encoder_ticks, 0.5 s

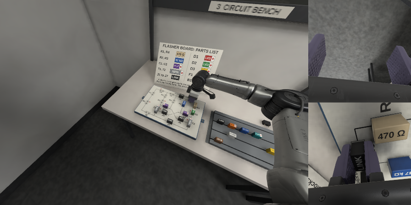R joints 84 65 -94 90 88 -81 -13, 527 -452 21, 0 0 -100, -62 79 0, 17. L joints 116 62 -101 86 101 -103 64, 526 452 264, 0 0 -100, 64 -77 0, 94. Torso joints 233. Base. Head -25 52. Camera 228 -32 555, 56 -26 -79, -42 -91 0
3007,2789,975,3075,3045,1130,1903,17,3370,2754,904,3022,3198,872,2771,94,233,0,0,2048,1764,2638

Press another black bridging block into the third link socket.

2997,2786,974,3073,3040,1138,1905,0,3371,2754,904,3020,3197,870,2769,94,232,0,0,2048,1764,2638
